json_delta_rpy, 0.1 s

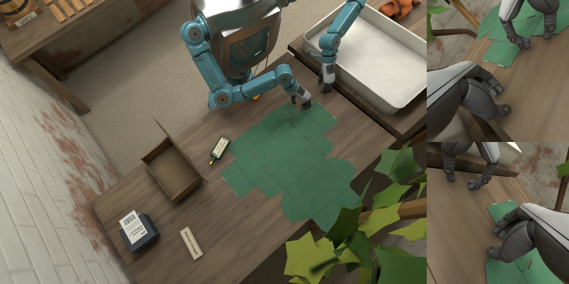R 468 100 795, -1 -1 -100, 81 59 -2, 27, tips 12 27 124, 21 68 125, 4 70 125. L 443 246 795, -1 0 -100, -97 24 1, 29, tips 15 -25 124, 21 -68 126, 4 -69 125. Base. Camera 900 -430 1927, -37 6 -93, 43 89 -11

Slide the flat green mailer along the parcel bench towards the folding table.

{"right": {"position": {"x": -5.9, "y": 12.0, "z": 0.1}, "grip": 0.30}, "left": {"position": {"x": -6.1, "y": 12.3, "z": 0.0}, "rotation": {"roll": 0.0, "pitch": -0.2, "yaw": 0.2}}}
